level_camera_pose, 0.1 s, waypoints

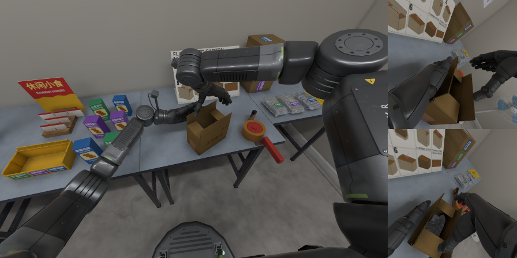R 65 366 436, 0 100 0, 79 0 62, 96, tips 15 -21 118, 21 115 119, 4 115 120, -13 116 117, -29 113 96. L 26 424 423, 89 12 -43, -40 -23 -89, 28, tips 55 -104 74, 26 -141 101, 4 -153 102, -18 -145 97, -40 -123 85. Base. Head -6 46. Camera 1374, 0 75 66, 100 0 0
R516591359500600500579500562096t500500500i500500500m500500500r500500500l500500500 L507606356589512457460477411028t500500500i500500500m500500500r500500500l500500500 B500500500 E500500

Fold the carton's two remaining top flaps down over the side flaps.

R517591358500600504572498569096t500504502i500498502m500497502r500496502l500497502 L507606356589513457460477411028t501500500i500497496 E498500
